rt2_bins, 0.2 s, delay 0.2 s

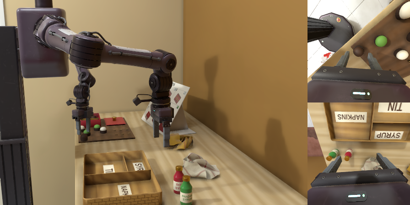R 430 -402 186, 0 0 -100, 0 100 0, 110. L 209 244 60, 0 0 -100, 76 65 0, 58. Base. Camera 58 -1581 573, 28 94 -20, 96 -28 -1

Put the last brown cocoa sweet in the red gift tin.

0 128 128 128 128 128 128 0 128 128 120 128 128 128 121 128 128 128
